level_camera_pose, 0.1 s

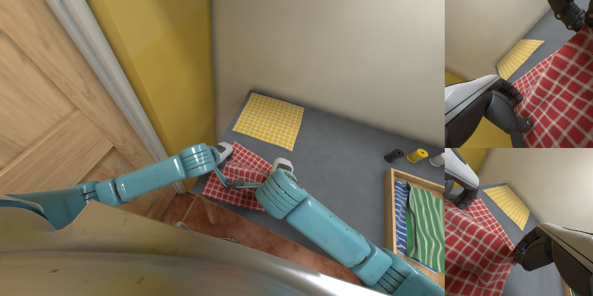R 159 508 196, 10 100 -2, 47 -2 88, 0, tips 12 48 121, 20 54 124, 4 57 125. L 5 560 282, 1 100 1, -47 2 -88, 42, tips 15 -18 124, 21 -75 125, 4 -76 125. Base. Camera 1366, 0 85 53, 100 0 0
R540627299510600498547498588000t500500500i500500500m500500500 L501640321501600501453502412042t500500500i500500500m500500500 B500500500

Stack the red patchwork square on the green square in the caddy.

Rt508525486i500481491m500489495 L502642321501600501453502412042
